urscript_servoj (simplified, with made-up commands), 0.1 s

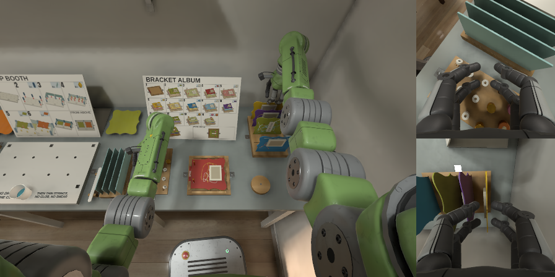R joints 14 56 11 30 40 -119 31, 690 -348 180, 3 0 -100, 100 -9 3, 20, tips 18 -18 147, 18 18 146, -18 18 147, -18 -18 146. L joints -10 -5 54 44 27 -141 -96, 459 248 59, -23 50 -84, 91 42 0, 23, tips 18 22 146, 18 -17 146, -18 -17 146, -18 17 146. Torso joints 762. Base. Head -5 57. Camera 105 -7 795, 54 -5 -84, -9 -100 0
right: servoj([0.2436, 0.9855, 0.1991, 0.5310, 0.7068, -2.0733, 0.5482])
right: rq_move(215)
right: set_thumb([0.018, -0.018, 0.147])
right: set_index([0.018, 0.018, 0.146])
right: set_middle([-0.018, 0.018, 0.147])
right: set_ring([-0.018, -0.018, 0.146])
left: servoj([-0.1684, -0.0943, 0.9370, 0.7643, 0.4628, -2.4691, -1.6729])
left: rq_move(208)
left: set_thumb([0.018, 0.022, 0.146])
left: set_index([0.018, -0.017, 0.146])
left: set_middle([-0.018, -0.017, 0.146])
left: set_ring([-0.018, 0.017, 0.146])
set_torso([0.762])
set_base([0.000, 0.000, 0.0000])
set_head([-0.0883, 0.9935])

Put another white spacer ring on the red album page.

right: servoj([0.2433, 0.9867, 0.1981, 0.5304, 0.7060, -2.0717, 0.5482])
right: rq_move(214)
right: set_index([0.018, 0.019, 0.146])
right: set_middle([-0.018, 0.019, 0.147])
right: set_ring([-0.018, -0.017, 0.146])
left: rq_move(206)
left: set_thumb([0.018, 0.020, 0.147])
left: set_index([0.018, -0.020, 0.147])
left: set_middle([-0.018, -0.020, 0.147])
left: set_ring([-0.018, 0.020, 0.147])
set_base([0.000, 0.000, -0.0001])
